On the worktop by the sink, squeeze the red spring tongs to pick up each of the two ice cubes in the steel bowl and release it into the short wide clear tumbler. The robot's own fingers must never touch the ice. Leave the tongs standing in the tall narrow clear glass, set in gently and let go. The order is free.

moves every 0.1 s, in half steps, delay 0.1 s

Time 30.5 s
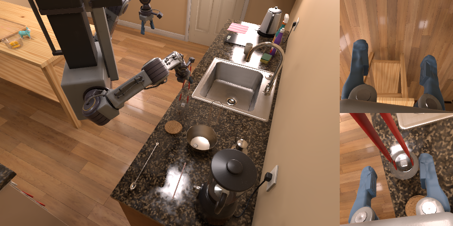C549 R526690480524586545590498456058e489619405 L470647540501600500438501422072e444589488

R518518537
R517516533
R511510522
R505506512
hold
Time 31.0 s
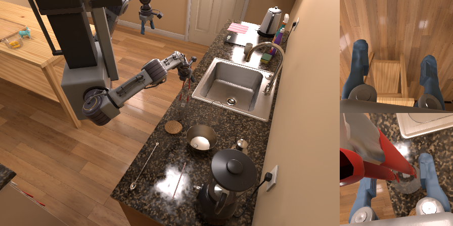C549 R530693488524586545590498456058e487625413 L470647540501600500438501422072e444589488

hold
hold
R501500502500500500469
hold
hold
R500500500
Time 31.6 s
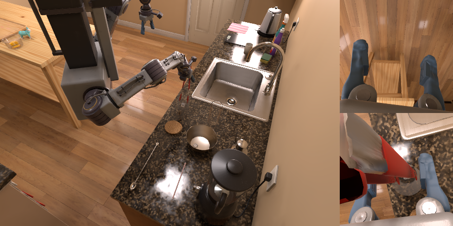C549 R530694488524586545590498456055e487626414 L470647540501600500438501422072e444589488

hold
hold
hold
R500498500500500500497
hold
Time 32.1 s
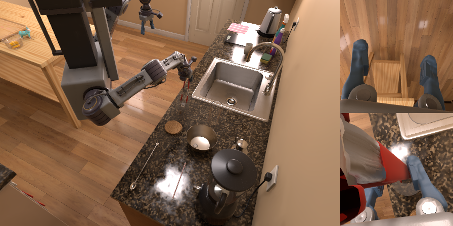C549 R530694488524586545590498456028e487626414 L470647540501600500438501422072e444589488

hold
hold
R500500500
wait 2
R500482500
R500452500
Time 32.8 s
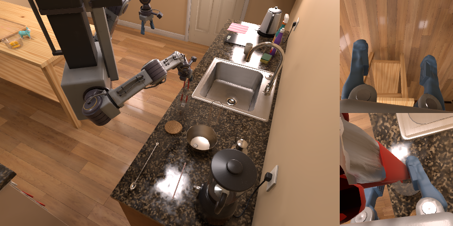C549 R530694488524586545590498456026e487626414 L470647540501600500438501422072e444589488

R502416496
R502388490500502500500
R508388465502506499500
R516410428502510499500
R523444393503514500500e517444398
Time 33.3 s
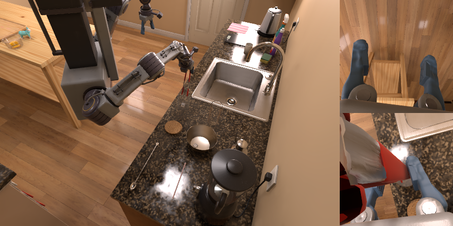C549 R531676485526585545589497455026e485617411 L470647540501600500438501422072e444589488

R527472369503516500500
R528490361503518500500
R528498355503518500500
R528502355503520500500
R528504355503520500500
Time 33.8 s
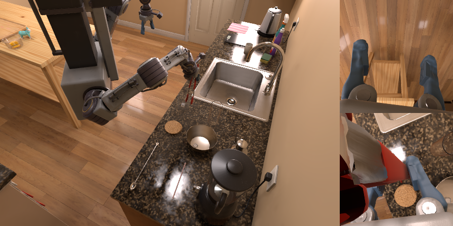C549 R536671459532584544583498444026e488607388 L470647540501600500438501422072e444588488

R528506355503520500500
R527506353503520500500e487506386
R528506352503518500500
R527504353503518500500
R526512359503518500500
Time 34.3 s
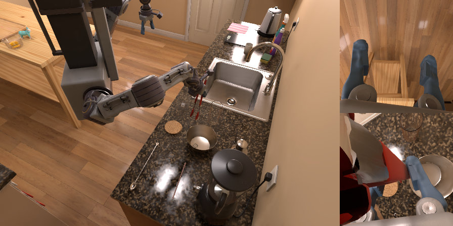C549 R543672430538583542575499434026e486607365 L470647540501600500438501422072e444589488

R525522370503518500500
R518538397500514500500
R512550433500510500500
R505548465
R501532486
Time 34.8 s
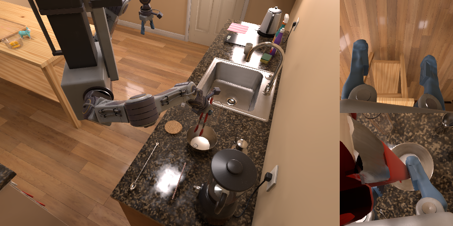C549 R547678408542582539568500427026e482611349 L470647540501600500438501422072e444589488

hold
hold
hold
hold
R501526502
R501552502
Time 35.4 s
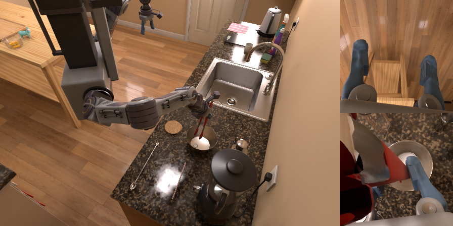C549 R547681407542582538567500426026e483613348 L470647540501600500438501422072e444589488

R501574502498500501500
R501578502
R500572500e524538504
R500564500
R497554500
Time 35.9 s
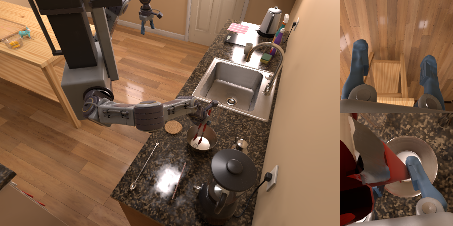C549 R547695407542583538567500426026e487618349 L470647540501600500438501422072e444589488

R499546498
R499530498
R500516500
hold
hold
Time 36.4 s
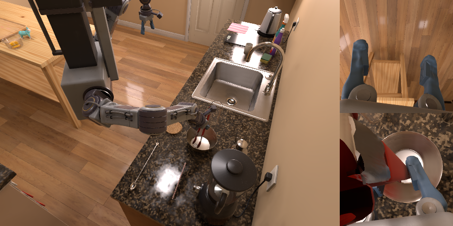C549 R547702407542582538567500426026e490623350 L470647540501600500438501422072e444588488

R500500500
hold
R500500500500500500490
hold
hold
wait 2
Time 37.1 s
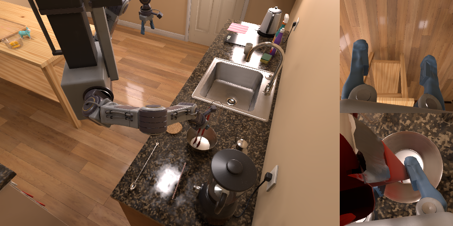C549 R547702407542582538567500426022e490623350 L470647540501600500438501422072e444588488

hold
R500482500500500500490
R500452500
R500416500
R500386500
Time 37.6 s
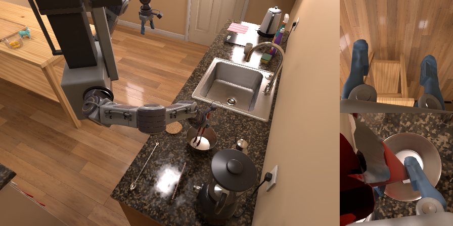C549 R547698407542582538567500426022e489622350 L470647540501600500438501422072e444588488

R497374515498498501500
R492374540498494501500
R485396577500490500500
R478432606500486500500e507466562
R473464628500482500500
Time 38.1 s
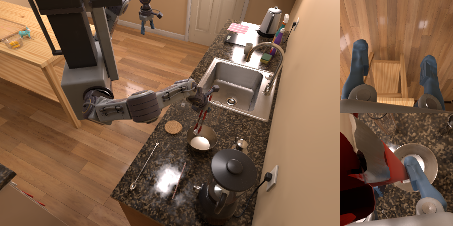C549 R546677413541583539569500428022e484610352 L470647540501600500438501422072e444588488

R471484641500480500500
R469494645501480502500
R469498645501480502500
R468500643500480500500
R468500643502480499500
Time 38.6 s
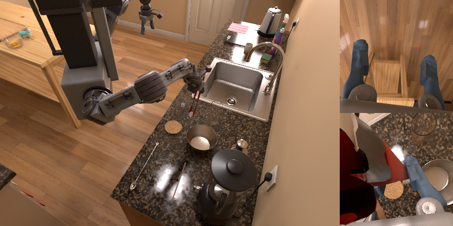C549 R540672443534583544579500438022e488607370 L470647540501600500438501422072e444589488

R466500644502478499500
R467498646502480499500
R469498642500480500500
R470500634500482500500
R474506613502484499500
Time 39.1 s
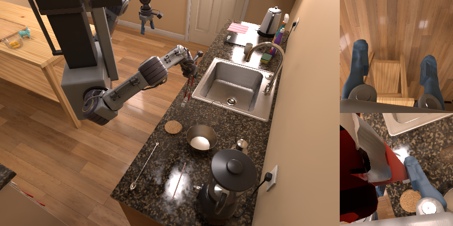C549 R533672472528583548587500450022e488609393 L470647540501600500438501422072e444589488

R481520583502488499500
R489524550502492499500
R496520524
hold
hold
